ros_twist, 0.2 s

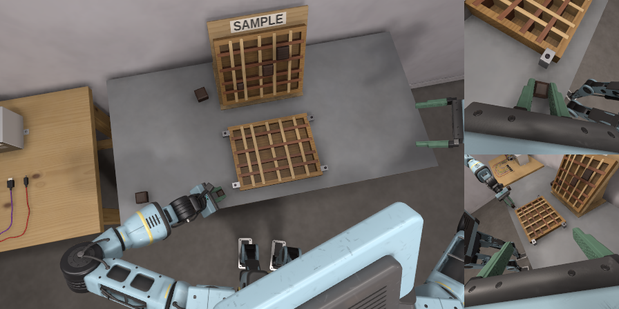R 531 -314 350, 5 82 -58, 100 -9 -3, 110. L 318 264 36, 35 -54 -77, -83 -56 1, 26. Base. Camera 231 212 1113, 22 2 -98, 7 -100 0

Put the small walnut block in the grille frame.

right_twist: {linear: {x: 0.000, y: 0.000, z: 0.000}, angular: {x: 0.00, y: 0.00, z: 0.00}}
right_gripper: {position: 0.110}
left_twist: {linear: {x: 0.001, y: 0.000, z: 0.042}, angular: {x: 0.00, y: 0.00, z: 0.00}}
left_gripper: {position: 0.000}
cmd_vel: {linear: {x: 0.000, y: 0.000}, angular: {z: 0.00}}
